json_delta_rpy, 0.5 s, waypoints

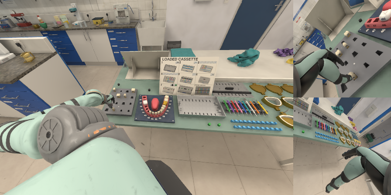R 438 -224 1041, 0 0 -100, 100 0 0, 81, tips 13 -10 103, 18 89 104, 3 90 105. L 152 592 868, 0 0 -100, -72 -70 0, 20, tips 12 -17 105, 13 -62 105, 5 -36 62. Base. Head 52 45. Camera 76 66 1429, 39 55 -74, 78 -62 -5

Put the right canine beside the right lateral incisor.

{"right": {"position": {"x": 0.1, "y": 0.0, "z": -0.2}, "rotation": {"roll": 0.0, "pitch": 0.1, "yaw": 0.0}}, "left": {"position": {"x": -5.8, "y": 6.5, "z": -40.2}, "rotation": {"roll": 0.2, "pitch": 0.3, "yaw": 1.3}, "thumb": {"thumb_x": 0.1, "thumb_y": 0.3, "thumb_z": 0.0}, "index": {"index_x": -0.1, "index_y": 0.3, "index_z": 0.0}, "middle": {"middle_x": 0.0, "middle_y": 0.1, "middle_z": 0.1}}, "base": {"forward": -0.1, "left": 0.1, "turn_left": 0.0}, "head": {"pan": -0.1, "tilt": 0.0}}
